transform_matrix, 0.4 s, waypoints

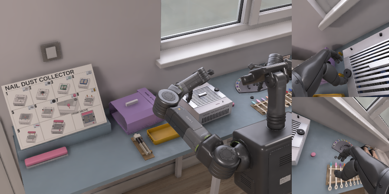R 518 -330 150, 0 0 -100, 91 -41 -1, 38, tips 15 20 124, 23 74 125, 6 74 126, -10 40 66, -21 39 60. L 661 38 108, 8 2 -100, -96 -27 -8, 56, tips 15 -9 124, 24 -79 125, 6 -79 125, -10 -40 66, -21 -39 59. Base. Camera -550 809 1099, 75 -34 -57, -43 -90 -2
right matrix: 0.413 0.911 -0.005 0.518 0.911 -0.413 0.004 -0.330 0.002 -0.006 -1.000 0.150; gripper: 0.038; thumb: 0.015 0.020 0.124; index: 0.023 0.074 0.125; middle: 0.006 0.074 0.126; ring: -0.010 0.040 0.066; little: -0.021 0.039 0.060
left matrix: 0.268 -0.960 0.081 0.661 -0.963 -0.267 0.015 0.038 0.007 -0.082 -0.997 0.108; gripper: 0.056; thumb: 0.015 -0.009 0.124; index: 0.024 -0.079 0.125; middle: 0.006 -0.079 0.125; ring: -0.010 -0.040 0.066; little: -0.021 -0.039 0.059
base: 0.000 0.000 0.000

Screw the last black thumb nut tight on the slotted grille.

right matrix: 0.413 0.911 -0.005 0.519 0.911 -0.413 0.004 -0.329 0.002 -0.007 -1.000 0.150; thumb: 0.014 0.020 0.125; index: 0.024 0.074 0.125
left matrix: 0.270 -0.959 0.083 0.688 -0.963 -0.269 0.016 0.033 0.006 -0.084 -0.996 0.107; gripper: 0.047; thumb: 0.015 -0.018 0.124; middle: 0.006 -0.080 0.125
